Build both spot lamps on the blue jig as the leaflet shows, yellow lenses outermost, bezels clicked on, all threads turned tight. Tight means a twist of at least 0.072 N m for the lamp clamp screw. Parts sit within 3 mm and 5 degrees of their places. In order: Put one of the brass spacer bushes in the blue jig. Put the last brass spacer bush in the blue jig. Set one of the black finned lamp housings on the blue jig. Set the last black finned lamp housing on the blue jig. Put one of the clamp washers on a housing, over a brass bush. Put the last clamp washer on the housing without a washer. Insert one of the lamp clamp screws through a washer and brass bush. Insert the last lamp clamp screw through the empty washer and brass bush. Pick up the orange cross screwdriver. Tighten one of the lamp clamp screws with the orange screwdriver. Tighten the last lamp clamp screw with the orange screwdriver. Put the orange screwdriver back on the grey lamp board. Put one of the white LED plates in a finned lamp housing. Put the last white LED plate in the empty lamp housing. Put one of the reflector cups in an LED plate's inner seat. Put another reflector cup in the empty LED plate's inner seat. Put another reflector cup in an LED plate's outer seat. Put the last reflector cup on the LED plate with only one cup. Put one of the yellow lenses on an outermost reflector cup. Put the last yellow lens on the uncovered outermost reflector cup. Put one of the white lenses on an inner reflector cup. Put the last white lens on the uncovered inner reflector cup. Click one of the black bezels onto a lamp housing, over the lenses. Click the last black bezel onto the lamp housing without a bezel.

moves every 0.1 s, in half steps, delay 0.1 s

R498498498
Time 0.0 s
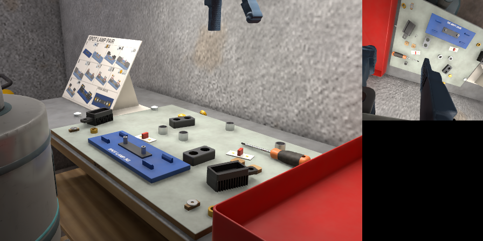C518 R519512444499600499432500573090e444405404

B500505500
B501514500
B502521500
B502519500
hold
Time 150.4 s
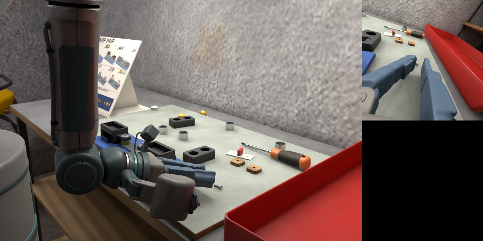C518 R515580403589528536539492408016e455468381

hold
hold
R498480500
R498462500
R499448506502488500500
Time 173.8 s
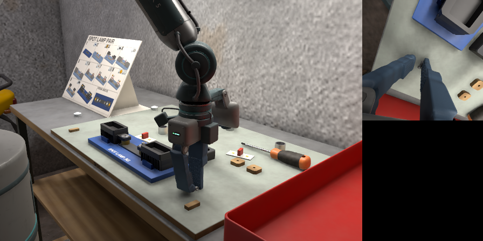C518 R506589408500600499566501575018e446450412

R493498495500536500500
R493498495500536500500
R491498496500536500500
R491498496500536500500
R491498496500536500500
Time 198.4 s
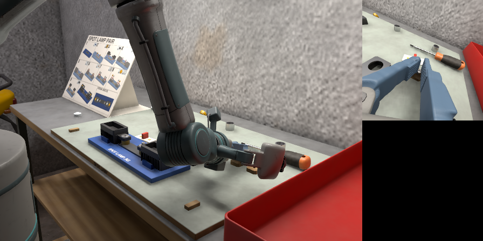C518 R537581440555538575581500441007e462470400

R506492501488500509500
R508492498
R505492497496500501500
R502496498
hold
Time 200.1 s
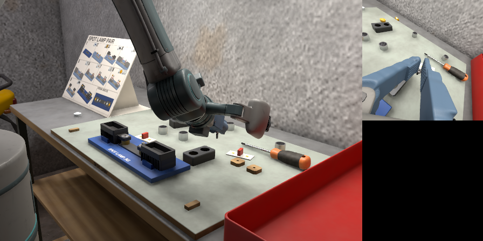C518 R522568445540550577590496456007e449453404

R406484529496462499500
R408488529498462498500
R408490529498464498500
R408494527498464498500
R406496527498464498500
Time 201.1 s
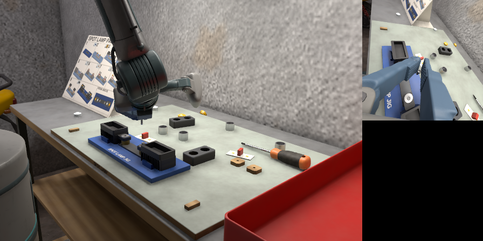C518 R472565461487554583598492520007e439445410

R459528511500490502500
R480522504
R492514502
R496506499
hold
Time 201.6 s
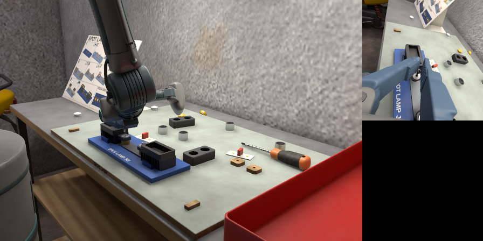C518 R462571464479553582595492530007e443448412

hold
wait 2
R500500500
R500504502
R500504502
R498504502500500498500
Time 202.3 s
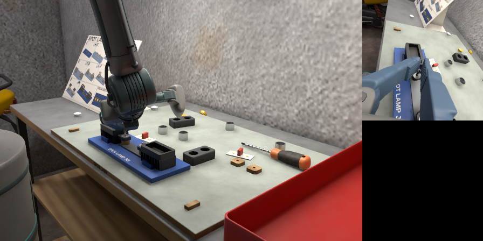C518 R463572464479553582595492530007e444448412

R498502500
hold
R498500498
hold
R498500500
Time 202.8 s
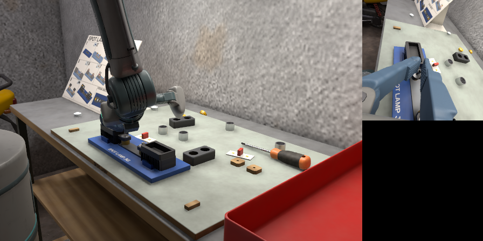C518 R463573464479553582595491530007e445449412

hold
R496500501
hold
hold
R498500500
hold
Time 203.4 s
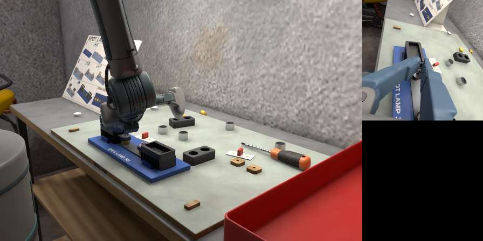C518 R463574464479553582595492530007e445449412

R498500498
R498502498
R498502500
R498502500
R496502501
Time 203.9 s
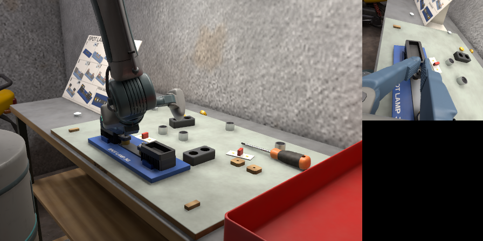C518 R463575464479553582595492530007e446450412

hold
R498500500
hold
R498500500
hold
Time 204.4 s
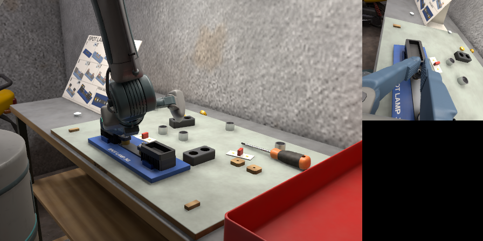C518 R463575464479553582595492530007e447451412

R498500498
hold
hold
hold
R496498501500502500505
hold
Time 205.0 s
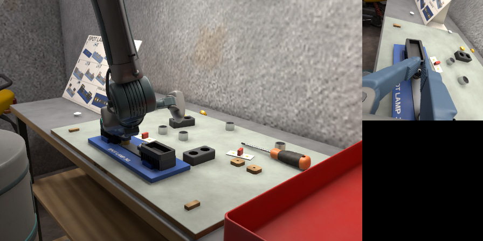C518 R463576464479553582595492530007e447451412

R498498500500500500500
hold
R498496500
R498494500
R498492500
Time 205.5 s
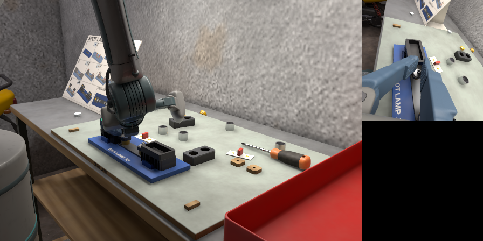C518 R463576464479553582595492529012e447451412

R498490500
R498486500500500500509
R500482500
R502480502
R502480502
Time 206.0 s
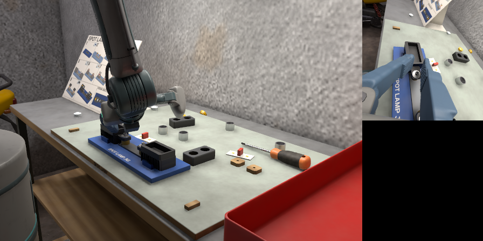C518 R463572464479553582595492529021e445449412

R500484502
hold
hold
hold
R508486498
R521474495500498498500
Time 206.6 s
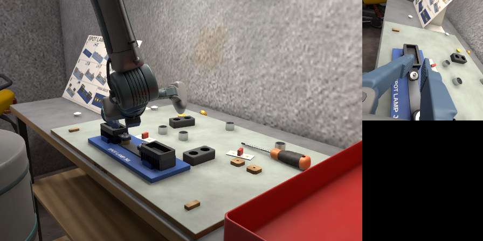C518 R464570464479553582595492529021e443447413

R549470489497492495500
R576472483494488493500
R592478479492484492500
R596484480490482490523
R596490480487482489500
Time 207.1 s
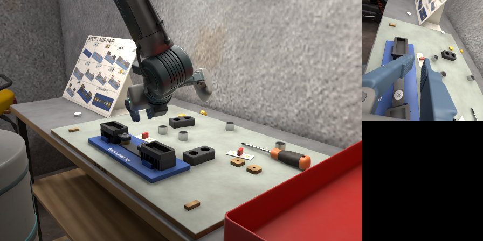C518 R480564461475557578592489538021e443448413

R596494478485484487500
R598498478482486486500
R598500478480486484500
R600500478478488484500
R600502478476490483500
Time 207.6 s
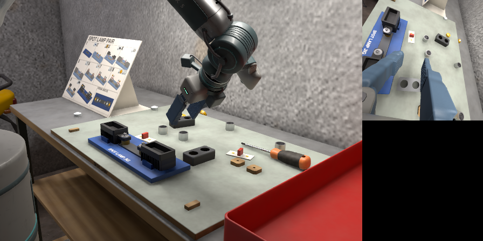C518 R508563454470572563583486554044e453456415

R600506480476492483500
R600508480475494481500
R601510477473498479500
R601510477473500479500
R601514477473502479500
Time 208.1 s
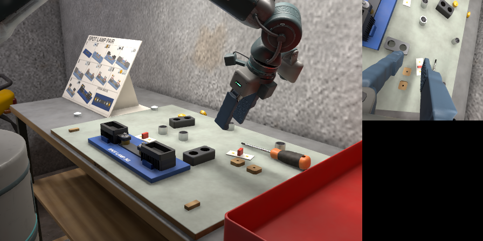C518 R536566448478588542577489563044e463469418

R601520477475504479500
R598524480477504479500
R588528482479504480500
R567530487487504487500
R545528490494504491500
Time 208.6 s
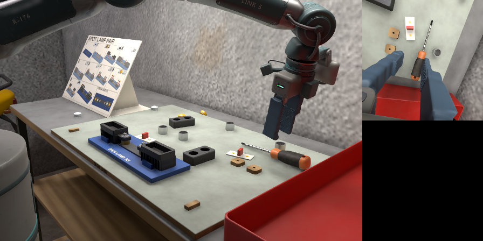C518 R565572442496598520576490564044e475493423

R523522493
R505514497
R498506500
hold
hold
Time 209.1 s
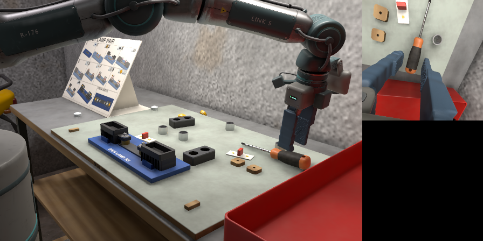C518 R570577440499598518577489563044e477498423

hold
hold
hold
R494496499
hold
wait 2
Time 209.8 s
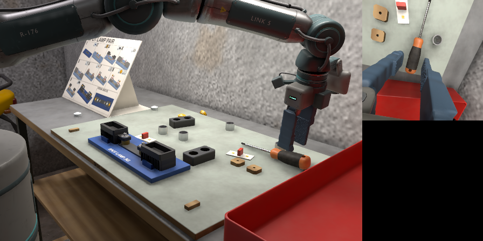C518 R570577440499598518577489563044e477498422

R495512497
R495526495
R497534497
R498532498
R496526501
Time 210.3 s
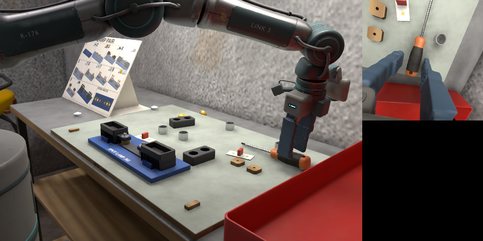C518 R570582440499598518577489563044e477500422

R494516501
R494508499
R493502497
hold
R496496499
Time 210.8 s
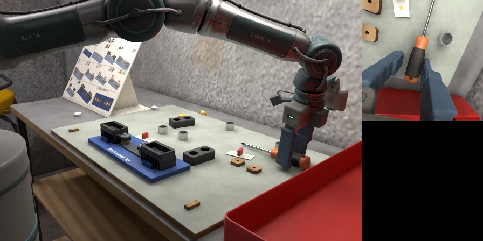C518 R570587440499598518577489563044e478501422

R496496499498502500484
hold
R496496501500500500500
hold
hold
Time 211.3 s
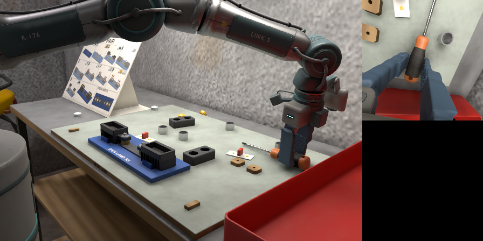C518 R570587439498598518577490563032e478501422

hold
R496496501500500500495
hold
hold
hold
R496486499
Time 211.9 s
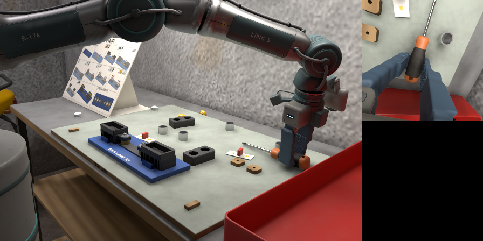C518 R570587440498598518577490563032e478501422

R494474499
R486454503
R477438509498500500500
R463424517489502505500
R446418522477504509500
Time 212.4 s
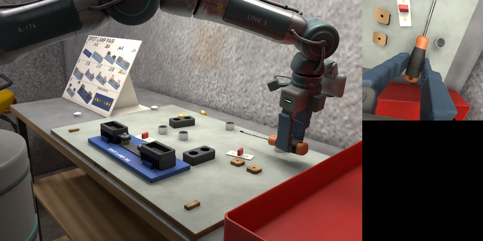C518 R567577441498599516577491563032e475494423

R435418529462506515500
R428424528446508516500
R432434528435510513500
R440440526428510506500
R452446523424506499500
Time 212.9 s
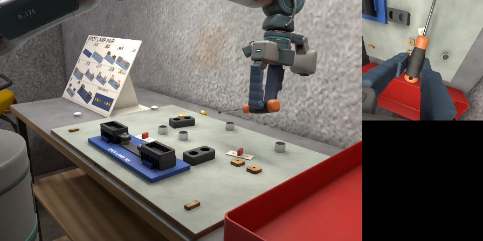C518 R551557448487595473581526553032e468482438

R462452521424502490500
R471458519426496482500
R481462517430490473500
R493468514435484465500
R501470514438478461500
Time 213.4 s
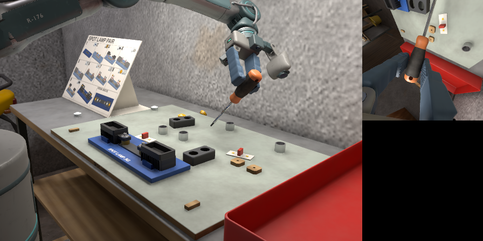C518 R544546453502559419586540531032e462486459

R509474514445472457500
R518478514451466456500
R527482512459458454500
R534488513465452455500
R541492511474448457500
